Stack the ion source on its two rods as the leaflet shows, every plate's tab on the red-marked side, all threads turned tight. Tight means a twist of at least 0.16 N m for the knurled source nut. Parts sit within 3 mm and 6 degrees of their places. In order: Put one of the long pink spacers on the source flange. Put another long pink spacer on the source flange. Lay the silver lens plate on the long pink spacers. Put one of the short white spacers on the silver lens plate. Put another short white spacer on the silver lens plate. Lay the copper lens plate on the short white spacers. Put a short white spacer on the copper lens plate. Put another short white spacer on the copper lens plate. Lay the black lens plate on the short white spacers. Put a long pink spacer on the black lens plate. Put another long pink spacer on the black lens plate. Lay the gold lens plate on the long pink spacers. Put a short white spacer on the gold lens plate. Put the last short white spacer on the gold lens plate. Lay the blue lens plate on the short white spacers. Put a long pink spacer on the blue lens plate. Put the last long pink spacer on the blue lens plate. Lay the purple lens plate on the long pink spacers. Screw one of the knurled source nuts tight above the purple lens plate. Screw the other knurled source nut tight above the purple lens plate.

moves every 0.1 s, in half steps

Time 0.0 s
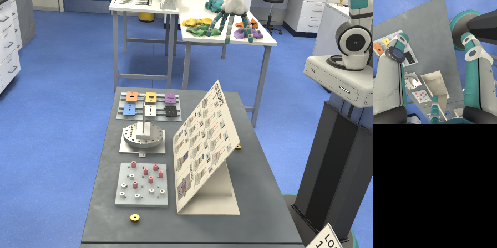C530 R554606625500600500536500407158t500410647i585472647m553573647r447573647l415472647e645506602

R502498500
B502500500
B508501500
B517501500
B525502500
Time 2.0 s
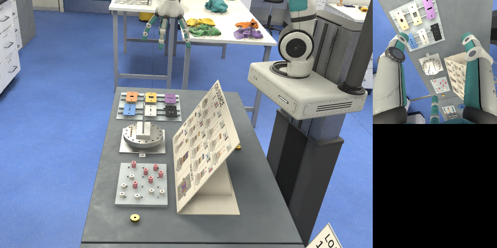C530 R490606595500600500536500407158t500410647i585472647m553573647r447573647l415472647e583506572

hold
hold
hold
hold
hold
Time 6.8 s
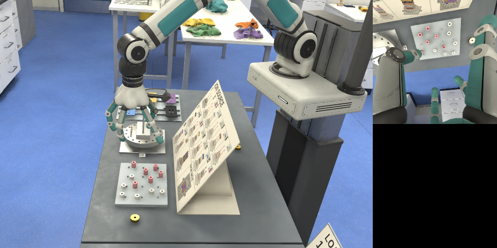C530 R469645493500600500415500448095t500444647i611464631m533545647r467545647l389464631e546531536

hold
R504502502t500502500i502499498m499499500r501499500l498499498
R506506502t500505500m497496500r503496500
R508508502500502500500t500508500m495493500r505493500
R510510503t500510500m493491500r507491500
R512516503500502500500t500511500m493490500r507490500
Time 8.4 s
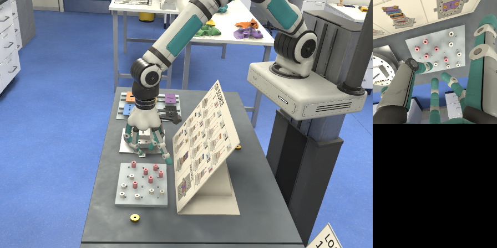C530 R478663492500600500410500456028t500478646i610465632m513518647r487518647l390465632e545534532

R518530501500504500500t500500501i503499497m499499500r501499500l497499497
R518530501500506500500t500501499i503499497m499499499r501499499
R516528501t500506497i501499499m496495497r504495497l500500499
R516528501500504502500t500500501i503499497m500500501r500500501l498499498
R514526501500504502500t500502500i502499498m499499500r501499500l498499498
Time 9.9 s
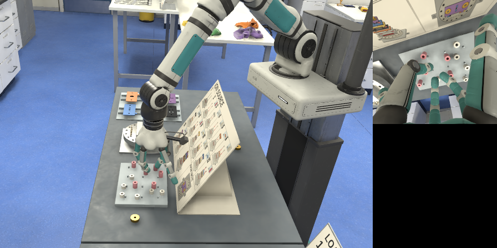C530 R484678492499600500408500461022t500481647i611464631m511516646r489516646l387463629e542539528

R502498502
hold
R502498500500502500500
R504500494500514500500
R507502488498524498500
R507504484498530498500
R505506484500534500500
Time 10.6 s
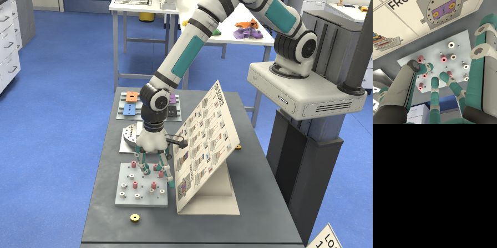C530 R485679489501600500403500475022t500481647i611464631m511516646r489516646l387463629e542540527

R505508484500536502500
R507508486500534500500
R507508488500534500500
R505512488500534500500
R505518488498528500500
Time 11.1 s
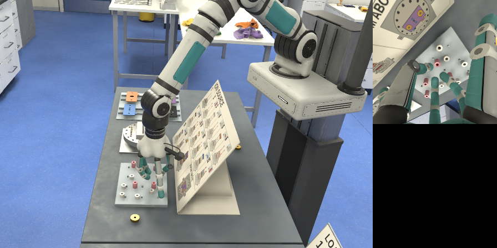C530 R486682485500600501400500505022t500481647i611464631m511516646r489516646l387463629e542543524

R505522490498520500500
R504524494500512500500
R504524496
R502514500
hold
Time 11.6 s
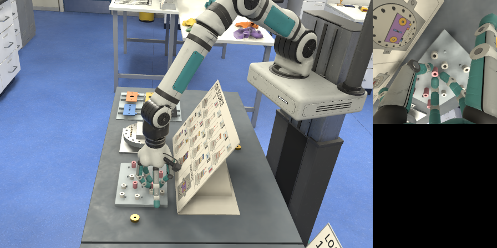C530 R487688483501600500402501518022t500481647i611464631m511516646r489516646l387463629e540547522

hold
hold
Rt500502500m499499500r501499500
Rt500505500m497496500r503496500
Rt500505500
Rt500505500m497496500r503496500
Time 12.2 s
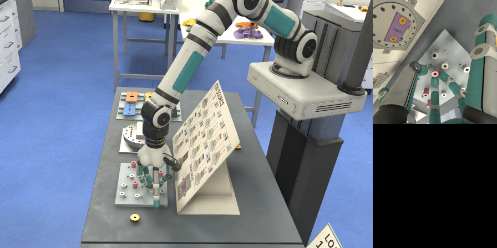C530 R487688483501600500402500518016t500485647i611464631m509513647r491513647l387463629e540547522

Rt500505500m497496500r503496500
Rm497496500r503496500
Rt500502499m499498499r501499499
R500500502t500506496i501500499m497496497r502496497l501501501
Rt500509494i498501502m496494495r504494495l504502504
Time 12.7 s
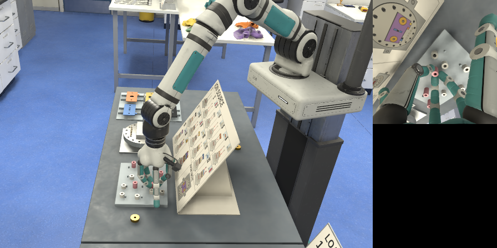C530 R487688483501600500402501518012t500486648i611464631m508511647r492511647l388463630e540547522

Rt500510494i494502505m495494495l506502506
Ri493502506l506502505
Ri493502506l506502505
R500496502i494502505m496495497l506502505
R500478502l506502505
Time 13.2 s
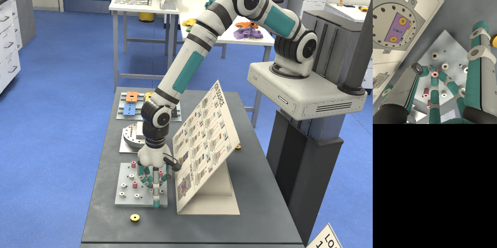C530 R487688483501600500402501518010t500487647i603466637m508510646r492510646l395466636e540547522

R502454504
R499432518
R494420538500502500500
R488418559
R486422573500504500500
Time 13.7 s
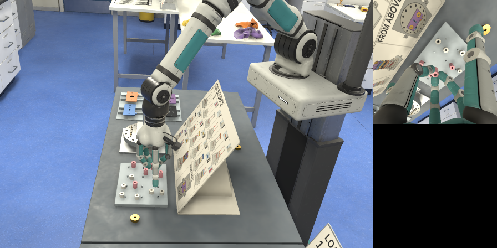C530 R485671490500600500402500519010t500487646i599468641m508511646r492511646l400468640e545535529

R483428583500504500500
R483434589500504500500m494494496
R482438591500504500500
R482440591502504500500
R480442593502504500500
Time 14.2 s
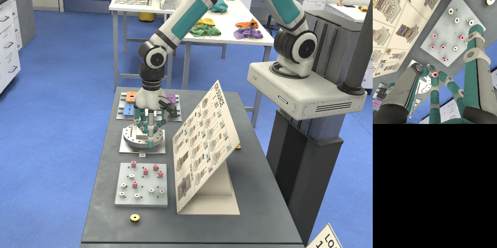C530 R480654513500600500403500522010t500487646i599468641m508511646r492511646l400468640e551523544

R478444595
R480446597500504498500
R482450597500504498500
R483460589502504500500
R485472577
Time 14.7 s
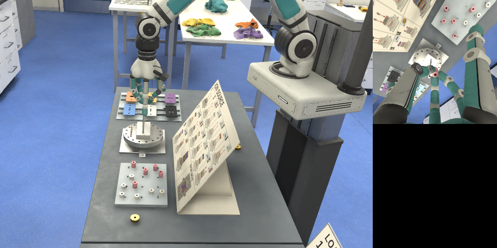C530 R475641538500600499403500526010t500487646i599468641m508511646r492511646l400468640e555518556

R491490552
R494506526
R500512508
R500506502
hold
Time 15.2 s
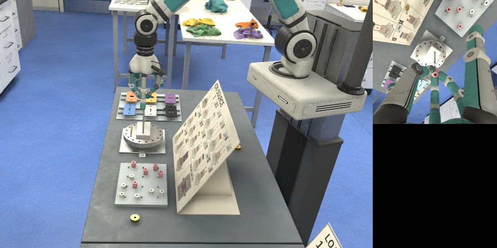C530 R473641545500600500403500526010t500487646i599468641m508511646r492511646l400468640e554518559

hold
R504500502
hold
Rt500510495m494493495r506494496
R502500502t500513493m492491493r508491494
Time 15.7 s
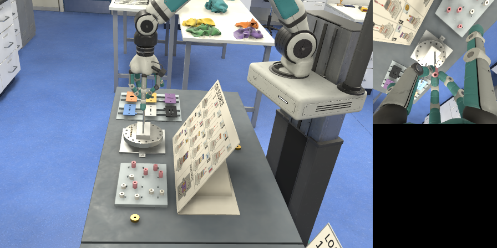C530 R473641545500600500403500526010t500488646i599468641m508511646r493511646l400468640e554518559

R502504502t500513492r508491493
R502508502m491490492
R502508502
R502510502
R502510502
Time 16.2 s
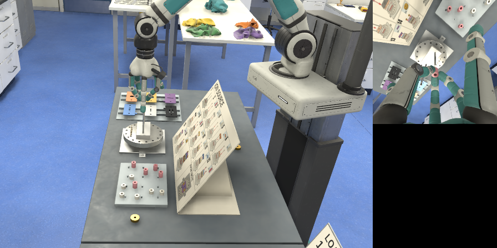C530 R473644545500600500403500526009t500488646i599468641m508511646r493511646l400468640e553519558

R502510502
R502508502
R502508502
R502508502
R502510502
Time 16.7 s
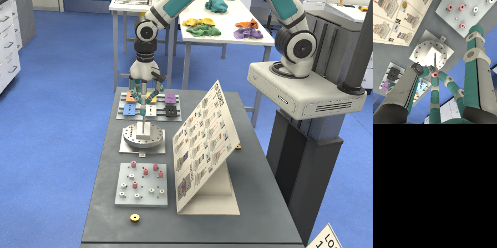C530 R473647545500600500403500526009t500488646i599468641m508511646r493511646l400468640e551520558

R502510502
R502510500
R502508500
R502504502
R502500502
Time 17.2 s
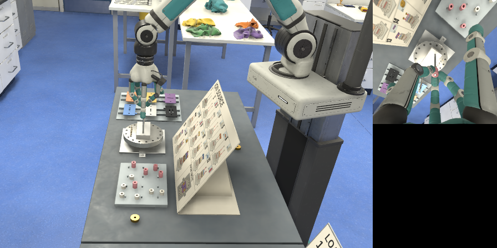C530 R473649545500600500403500526009t500488646i599468641m508511646r493511646l400468640e550521558

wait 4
R502498500
hold
hold
hold
R502516502
R502534502
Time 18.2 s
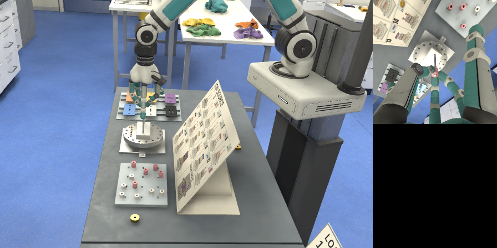C530 R473649545500600500403500526009t500488646i599468641m508511646r493511646l400468640e549521558

R500550502
R502558500
R502562500
R502560502
R502550502
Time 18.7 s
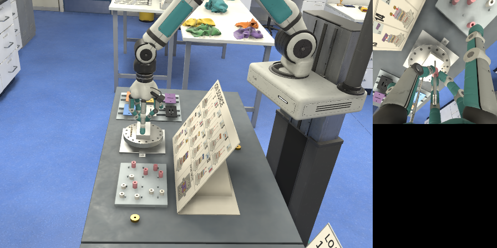C530 R473666545500600500403500526009t500488646i599468641m508511646r493511646l400468640e541528556

R502536502t500509495m493493494r506493495
R502518500t500503498i501500500m497498498r502498498
Rt500499500m500501500r500501500
hold
Rt500499500m501500500r500501500
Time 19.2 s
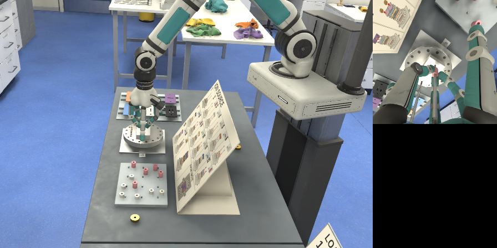C530 R473671545500600500403500526013t500486646i599468641m508512647r492512646l400468640e539531556

R502500502i499500501m501500500r500501500
Rt500497500m502502500r498502500
Rt500496499i499500501m503504499r497503499
Rt500496500i502499499m502503500l498499499
Rt500497500i507498495r498502500l493498495
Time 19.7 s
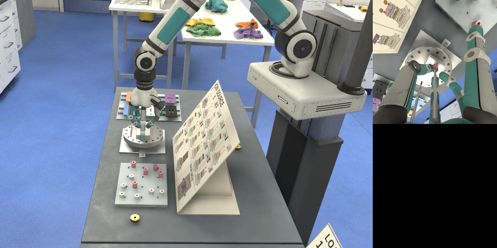C530 R473671545500600500403500526020t500483646i599468641m511515646r490514646l400467640e539531556

Ri505498496r499501501l495498496
Ri510497492l490497492
Ri506498495
Ri507498494
Ri506498495l496499496
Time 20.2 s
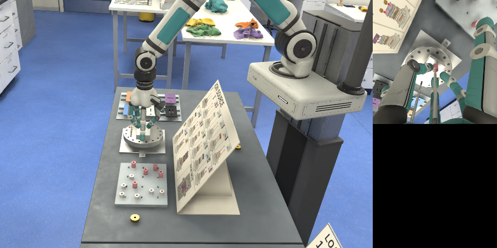C530 R473671545500600500403500526022t500481646i608465633m512515647r489516647l390464632e539531556

R502494502l497499497
R502478502l497499497
R502458500
R502430500
R502410502l497499497
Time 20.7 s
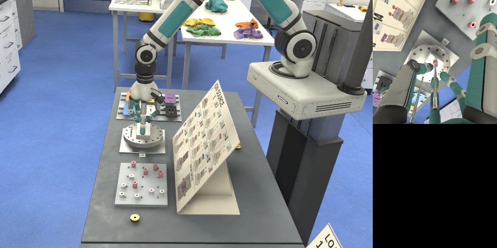C530 R473663545500600500403500526022t500481646i612464630m512515647r489516647l389464631e543527557

R500402502
R500406500
R502426492
R505454480
R509488458
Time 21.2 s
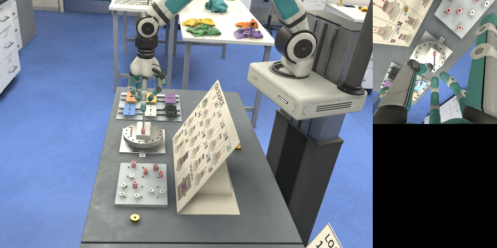C530 R474642543500600500403500526022t500481646i611464631m512515647r489516647l389464631e554518558

R510516436
R513542425
R515556421498502500500
R517562421
R515564423
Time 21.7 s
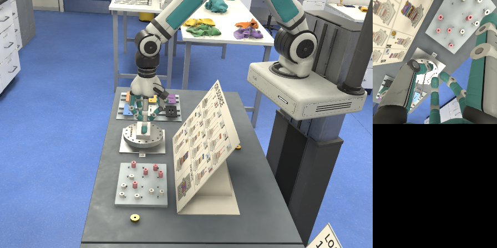C530 R477653523500600500404500527022t500481646i611464631m512515647r489516647l389464631e549523548

R515568425
R514570429
R512570435
R510568442
R508556462
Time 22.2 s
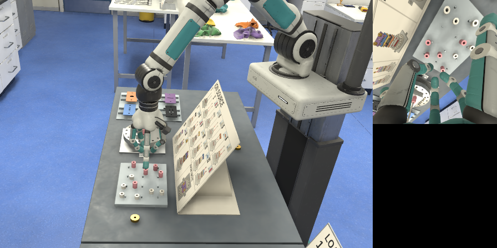C530 R480672504500600500404500527022t500481646i611464631m512515647r489516647l389464631e542535536

R505540482500502500500
R502520496
R502508502
hold
hold
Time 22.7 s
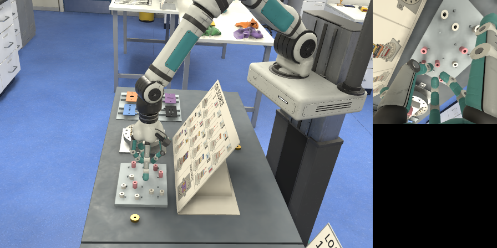C530 R480678501500600500404500528022t500481646i611464631m512515647r489516647l389464631e539539533

R502498502
hold
R502500502
R498508500
R496520498
R496532498
R496536498
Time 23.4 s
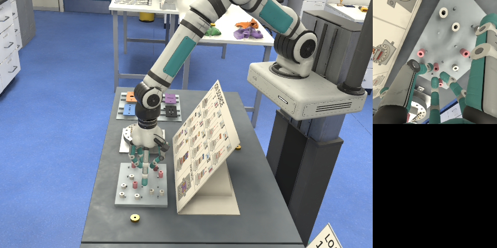C530 R480684500501600500404501528022t500481646i611464631m512515647r489516647l389464631e537542532

R498532500
R500522500498498502500
R502510502
hold
hold
R500498502
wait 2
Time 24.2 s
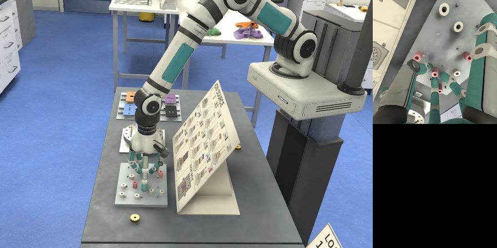C530 R479688500500600500404500527022t500481646i611464631m512515647r489516647l389464631e535546531

Rt500503500m498497500r502497500l498499498
Rt500504500m497496500r503496500
Rt500504500m497496500r503496500
Rt500504500m497496500r503496500
Rt500504500m497496500r503496500
Rm496496500r503496500
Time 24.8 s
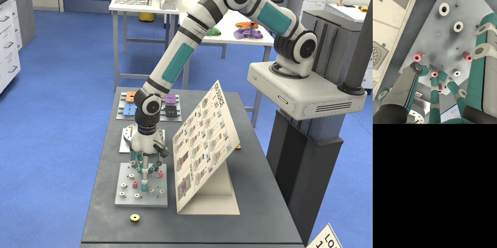C530 R479688500500600500404500527012t500486647i611464631m509511647r492511647l387463629e535546531

Rt500502499m498498498r502498498
Rt500505496i499500500m497496496r503496496l502501502
Rt500509494i496501504m495494494r505494494l505502505
Ri493502506r505494496l508503507
Rt500508496i494502505l508502506
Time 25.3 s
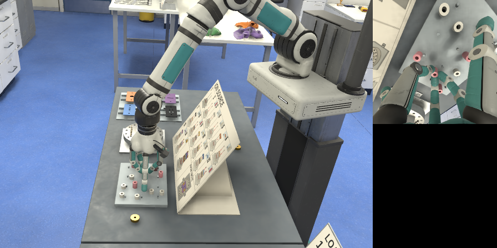C530 R479688500500600500404500527010t500487646i607465634m508510646r492510646l392465633e535546531

Rt500507496i494502505l507502505
R502488502i495502504l506502505
R502470502l506502504
R500444506500498500500m496494497l506502504
R499420514500494500500
